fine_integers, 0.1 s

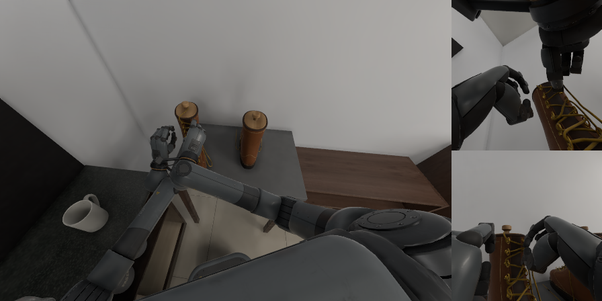R 613 -14 220, 94 -6 -33, 23 -61 76, 0, tips 17 38 108, 24 51 109, 6 45 65, -13 42 58. L 627 64 214, 85 -52 8, 2 -12 -99, 3, tips 17 -32 108, 25 -60 108, 6 -44 75, -13 -40 67. Base. Camera 124 -21 630, 62 -17 -76, -27 -96 0
61261,-1446,21977,19918,9179,13623,0,1737,3775,10794,2430,5137,10941,560,4470,6541,-1346,4207,5801,62748,6357,21361,-9438,15010,-17165,273,1698,-3246,10774,2512,-5978,10849,560,-4359,7497,-1308,-3997,6650,0,0,0

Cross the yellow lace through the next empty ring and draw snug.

61479,-1085,21961,19921,9188,13624,0,1827,4314,10519,2434,4617,10645,560,4427,6542,-1335,4210,5793,62735,6215,21258,-9911,14575,-17195,262,1702,-3169,10745,2521,-5973,10853,560,-4344,7415,-1327,-3998,6627,-1,0,-1
